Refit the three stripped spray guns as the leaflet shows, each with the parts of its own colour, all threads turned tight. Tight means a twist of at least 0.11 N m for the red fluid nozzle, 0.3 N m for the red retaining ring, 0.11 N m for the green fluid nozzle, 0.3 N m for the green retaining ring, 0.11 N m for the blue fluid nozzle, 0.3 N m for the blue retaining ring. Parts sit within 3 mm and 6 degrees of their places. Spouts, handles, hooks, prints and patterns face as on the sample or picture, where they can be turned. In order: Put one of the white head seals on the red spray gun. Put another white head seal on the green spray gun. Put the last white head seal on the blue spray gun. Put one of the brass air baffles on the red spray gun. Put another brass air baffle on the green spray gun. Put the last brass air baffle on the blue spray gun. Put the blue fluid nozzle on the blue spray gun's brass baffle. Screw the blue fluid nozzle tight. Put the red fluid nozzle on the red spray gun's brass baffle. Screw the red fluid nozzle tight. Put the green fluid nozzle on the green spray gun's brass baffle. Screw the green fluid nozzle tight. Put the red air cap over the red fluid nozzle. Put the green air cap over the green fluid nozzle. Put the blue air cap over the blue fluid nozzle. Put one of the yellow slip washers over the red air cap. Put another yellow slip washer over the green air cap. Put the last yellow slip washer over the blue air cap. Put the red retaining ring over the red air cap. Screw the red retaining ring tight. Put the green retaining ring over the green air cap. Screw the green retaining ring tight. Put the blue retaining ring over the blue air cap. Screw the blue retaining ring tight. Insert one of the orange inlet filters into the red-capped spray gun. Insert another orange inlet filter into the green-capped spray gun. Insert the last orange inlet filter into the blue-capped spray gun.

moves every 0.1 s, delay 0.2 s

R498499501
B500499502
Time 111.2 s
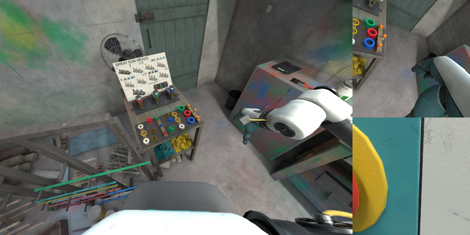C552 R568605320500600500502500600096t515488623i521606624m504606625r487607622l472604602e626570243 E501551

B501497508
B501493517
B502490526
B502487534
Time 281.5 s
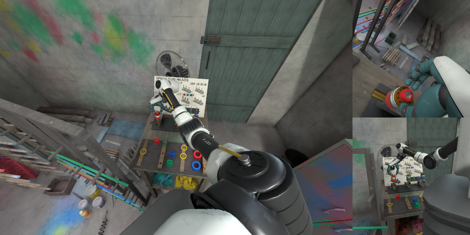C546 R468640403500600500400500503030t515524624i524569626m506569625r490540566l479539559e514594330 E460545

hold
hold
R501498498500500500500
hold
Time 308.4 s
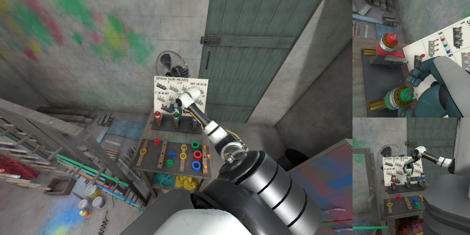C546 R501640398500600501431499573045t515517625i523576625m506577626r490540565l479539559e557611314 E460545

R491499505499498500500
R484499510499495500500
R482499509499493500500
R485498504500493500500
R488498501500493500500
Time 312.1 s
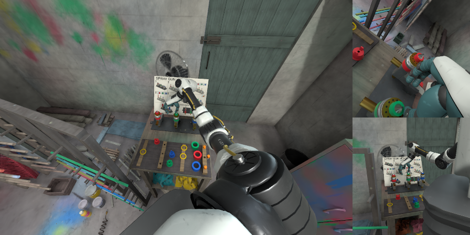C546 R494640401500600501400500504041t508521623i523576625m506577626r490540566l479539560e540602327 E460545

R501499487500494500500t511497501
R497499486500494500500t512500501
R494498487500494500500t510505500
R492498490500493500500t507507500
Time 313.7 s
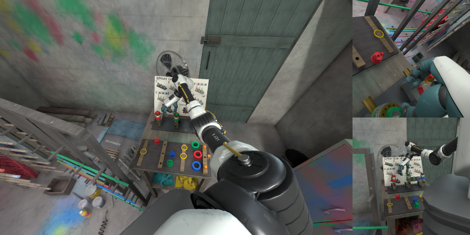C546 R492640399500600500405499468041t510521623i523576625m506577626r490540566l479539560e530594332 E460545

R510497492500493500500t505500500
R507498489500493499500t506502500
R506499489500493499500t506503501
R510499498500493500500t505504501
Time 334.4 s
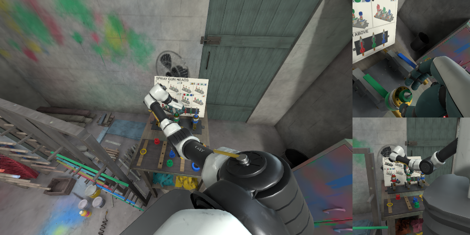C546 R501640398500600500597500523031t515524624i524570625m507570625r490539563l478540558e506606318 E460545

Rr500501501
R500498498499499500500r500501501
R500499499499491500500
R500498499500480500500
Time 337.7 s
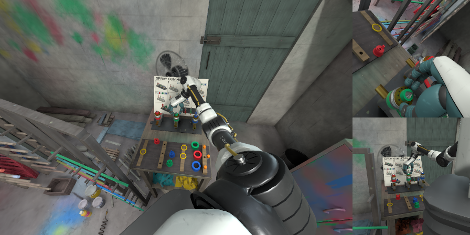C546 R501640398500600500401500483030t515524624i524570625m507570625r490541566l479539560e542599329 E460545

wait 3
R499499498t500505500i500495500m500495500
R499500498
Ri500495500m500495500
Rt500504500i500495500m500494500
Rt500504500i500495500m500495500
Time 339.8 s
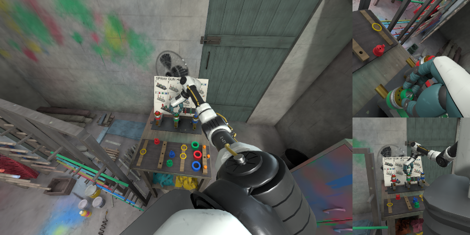C546 R501641398500600500401500483013t515533624i525560625m505561625r490540558l479540553e542599329 E460545

Rt505532485r500501499l500501499
R500496497
hold
Ri496483493r500501499l500501499
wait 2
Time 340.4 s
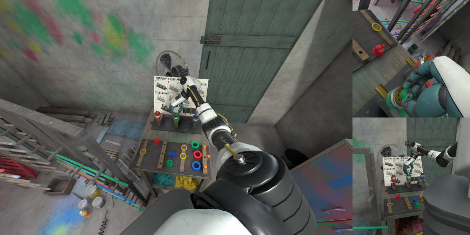C546 R501640398500600500401500483013t515533624i525560625m505561625r490542557l478541552e542599328 E460545

R500497498500510500500
R499497498500520500500
R499496497501526500500
R499497498501527500500
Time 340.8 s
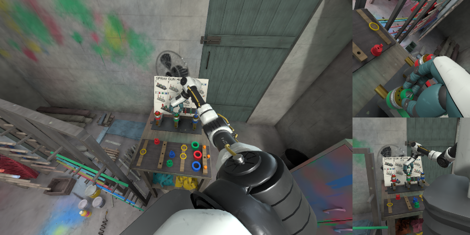C546 R501640398500600500400500495013t513533623i524560625m505561625r490542556l478542551e546601326 E460545

R499497499501527500500
R499496500500526500500
R499496500500520500500
R500496500500514500500t511532485i497486494
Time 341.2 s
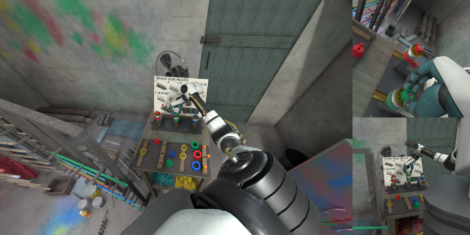C546 R500641398500600500405500530012t510533623i524558625m505562625r490542556l478542551e554605321 E460545

R500496500501510500500
R500496500501509500500
R500496500501509499500
R500496500500509499500t512533485
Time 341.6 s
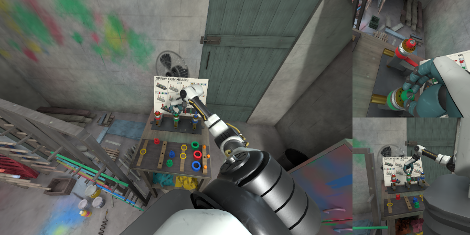C546 R500641398499600500410499545012t511533623i524558624m505562625r490542556l478542551e557607318 E460545

R500496500500509500500
R500496500500509500500
R500496500501510500500
R500496500500510499500t512533484i496485493m500481490
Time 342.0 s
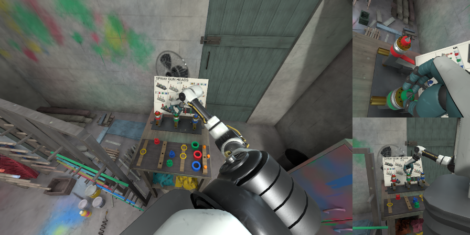C546 R501640398499600500416500555012t512533623i525558625m505562625r490542556l478542551e557608317 E460545

R500496500500509499500
R500496499500510500500
R500497498500516500500
R500497498500522500500
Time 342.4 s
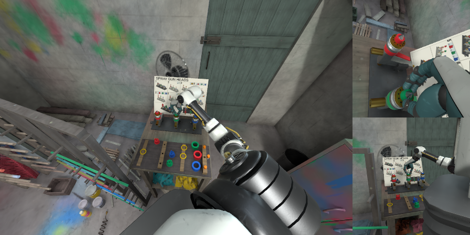C546 R501640398500600500424500565013t513532624i524560625m509562625r490542556l478542551e557610315 E460545

R500496498500526499500
R500496498500527499500t513533484
R500497498501527500500
R500497499501526500500
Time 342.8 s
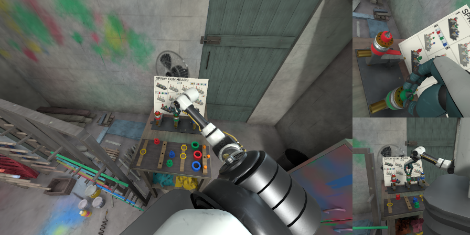C546 R501640398500600499448500585013t511533623i524559624m510562625r490542556l478542551e553615311 E460545

R500498498500494500500t517533484m495479489
R501498499
Rt520533484i497486494
Ri496483493m501484492
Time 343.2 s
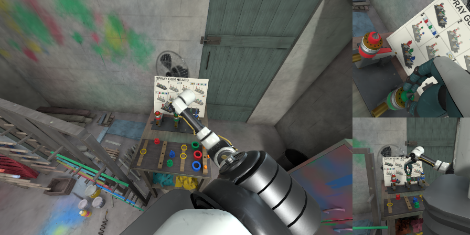C546 R501640398500600500451500587011t511533623i524560624m504560625r490542556l478542551e552615311 E460545

hold
Rt511522491i497488495m501490495
Rt502505499i500496499m500497499
Rt499498500i500501500m499501500
Rt500497500i500503500m499503500
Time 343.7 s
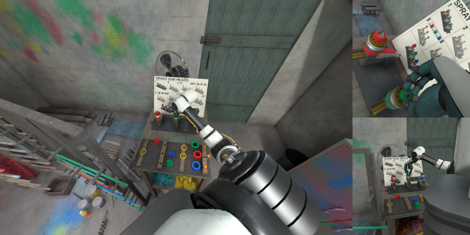C546 R501640398500600500450500587012t512533623i525561625m503559624r490542556l478542551e552615311 E460545

Rt501493500i500506500m499506500r500500501l500500501
Rt502492500i499508500m501509500r500500503l501498503
Rt502495500i499505500m503507500r500499503l501497504
Rt502498501m503503501r500498507l500499504
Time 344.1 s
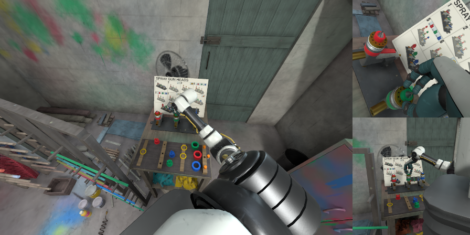C546 R501640398500600500451500587025t513526624i525567625m503566625r490542557l478541552e552615311 E460545

Rl500499503
Rm501500500r500500504
Rt501501500m501500500r500500502l501500502
Rr500500502
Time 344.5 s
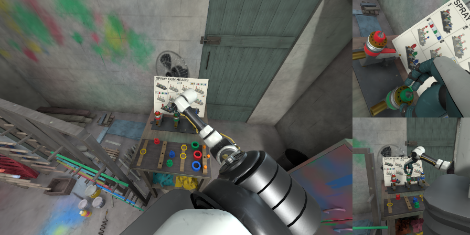C546 R501640398500600500451500587030t515524624i524569625m506569625r490541564l478539557e552615311 E460545

Rl500500502
hold
hold
hold
Rl501500501
R499499500
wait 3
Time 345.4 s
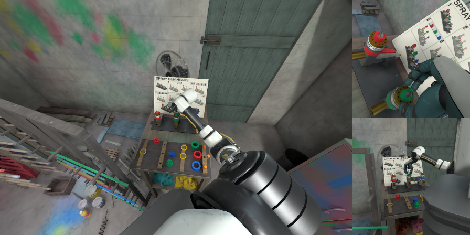C546 R501641399500600500451500587030t515524624i524569625m506569625r490540566l479539560e552615311 E460545

R500488498500497500500t500498500i500502500m500502500
R497482496500493500500
R486489489500489500500
R473506480500487500500
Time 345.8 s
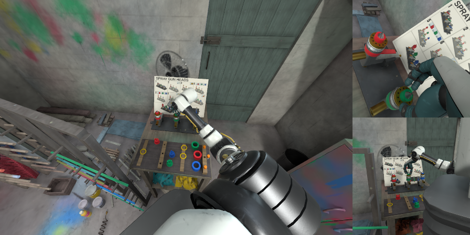C546 R500637398500600500447500585032t515523624i524571625m506570625r490540566l479539560e553614313 E460545

R464521474500487500500
R462530472500487500500
R463535470500485500500
R465536468500482500500
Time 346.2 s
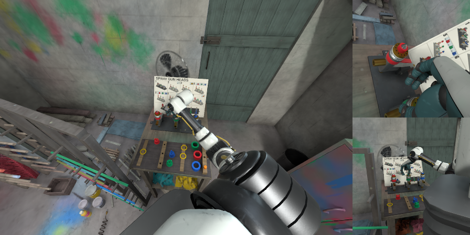C546 R489644390500600500434500575033t515522624i524571625m506571625r490540566l479539560e545620308 E460545

R468536466500479500500
R469535466500477500500
R471534467500477500500
R474531470500478500500
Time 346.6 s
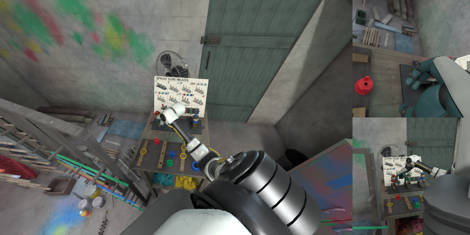C546 R476658378500600500416501554034t515522624i524571625m506571625r490540566l479539560e536626299 E460545

R480525476501482500500
R485518483501487500500
R492509490500493500500
R497502496
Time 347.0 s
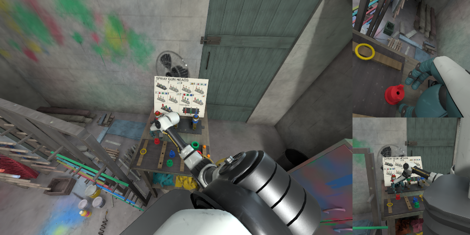C546 R468669368501600500405500532034t515522624i524571625m506571625r490540566l479539560e530628294 E460545

hold
hold
R500504499
R500509498
R500512498
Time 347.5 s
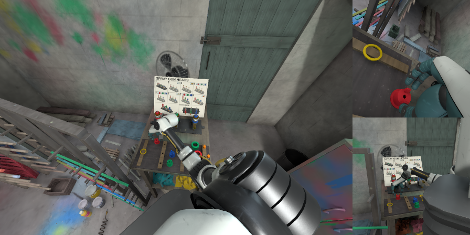C546 R467670367501600500404501530034t515522624i524571625m506571625r490540566l479539560e529628294 E460545

R500511498
R500507499
hold
hold
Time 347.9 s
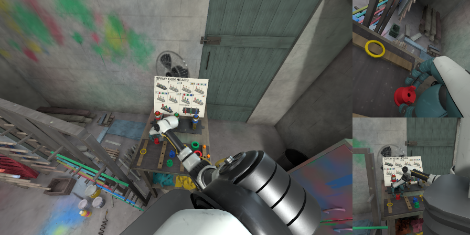C546 R467675367501600500405501530034t515522624i524571625m506571625r490540566l479539560e529629293 E460545

hold
Rt500505500i500490500m500495500
hold
Rt500505500i500496500m500495500
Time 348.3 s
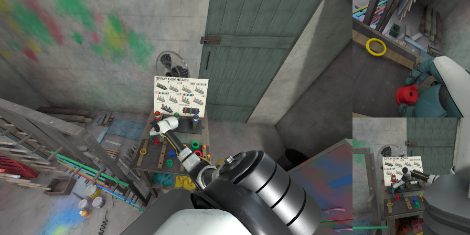C546 R467676367501600500405501530031t515524624i524569625m506570625r490540566l479539560e529629293 E460545

Rt500499500m500494500
Rt501506499i499497499m500498499l500500499
Rt501512497i499494499m500496498r500500497l500500497
Rt500511497i499496499m500498498
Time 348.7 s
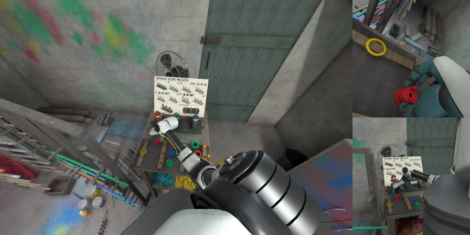C546 R467676367501600500405501530025t515524625i524564625m506565626r490540566l479539560e529629293 E460545

Rt500510497i499495499m500496498r500500497l501500497
Rt501510498m500495498r500500497l501501497
Rr500500497
Rr500500497l500500498
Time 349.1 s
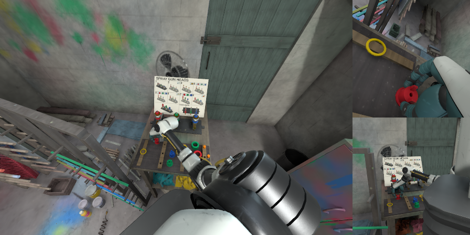C546 R467676367501600500405501530023t515527624i524564625m507566625r490540562l479539556e529629293 E460545

Rr500500497l500500498
hold
R499497499
R499490499t501511497i499494498m499494498r499501498l500501499
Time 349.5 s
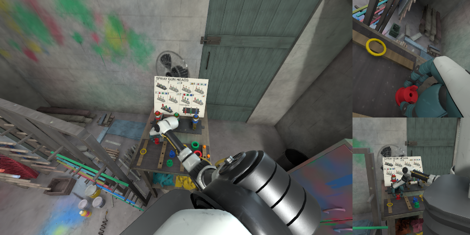C546 R467676367501600500405501530023t515527624i524564625m507566625r491540559l479540553e529629293 E460545

R499481500t501512497
R500469505l500501499
R501460511r500501499l500501499
R502451518
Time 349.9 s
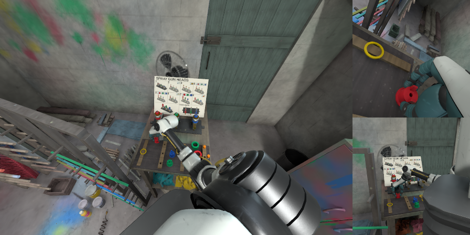C546 R467670368501600500405501530023t515527624i524564625m506566625r490541557l479541552e529628294 E460545

R502447525
R502445530r500502499
R502446533
R501449537
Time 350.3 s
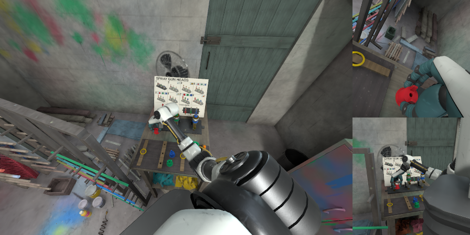C546 R468651377500600500405500530023t515527624i524564625m506566625r490542556l478542551e529622305 E460545

R500453541
R498460544
R498470543i499493498
R498487531t501514496m500494498
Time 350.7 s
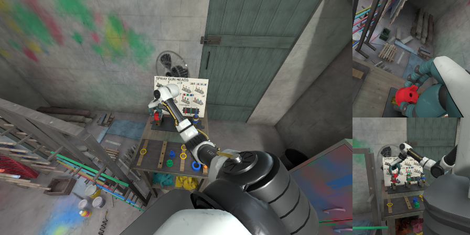C546 R468633393501600500405501530023t515527624i524564625m506566625r490543556l478542551e523610320 E460545

R499502518501500501500t501515496i499492498m500493498
R500507506
hold
hold
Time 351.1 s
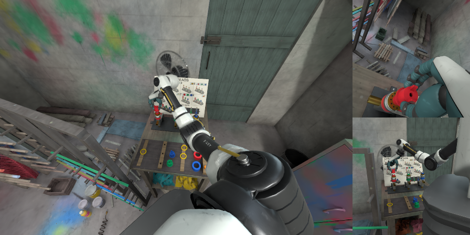C546 R467632402500600500404500529023t515527624i524563625m506566625r490543556l478542551e519602325 E460545

hold
hold
R499498498499500500500
R499498498498501501500
R499499498498501501500
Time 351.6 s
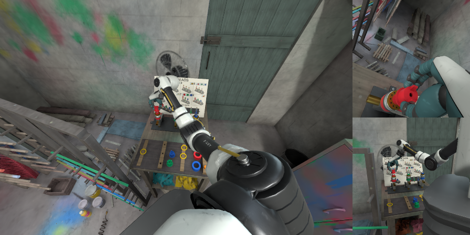C546 R467632402500600500404500530023t515527624i524563625m506566625r490543556l478542551e519602325 E460545

R500502498
R500503498
R500504498
R500504498
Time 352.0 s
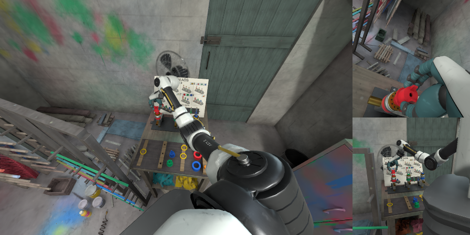C546 R467633402499600498405500530023t515527624i524563625m506566625r490543556l478542551e519602325 E460545

R500505498
R500505498
R500505498
R500505498
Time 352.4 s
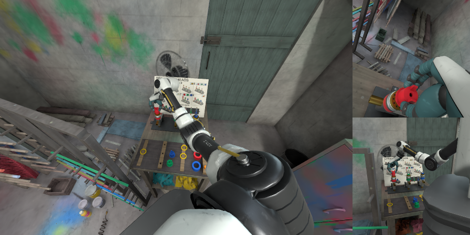C546 R467635402499600498405499530023t515527624i524563625m506566626r490543556l478542551e519603325 E460545

R500504498
R500504498
R500504499
R500504499
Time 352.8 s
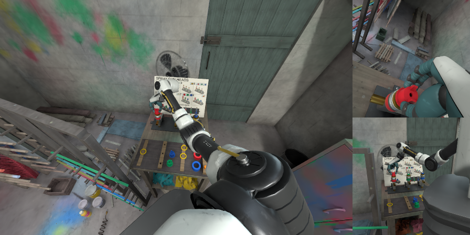C546 R467638402499600498405500530023t515527624i524563625m506566626r490543556l478542551e519603325 E460545

R500502499
R500502498
R500498499
hold
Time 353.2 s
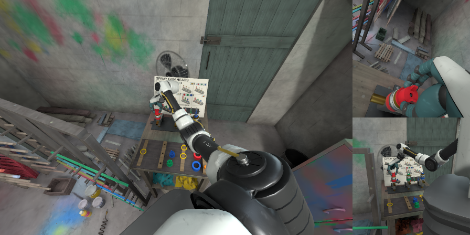C546 R467639402499600498405499530022t515527624i524563625m506566625r490543556l478542551e519603325 E460545

hold
hold
hold
hold
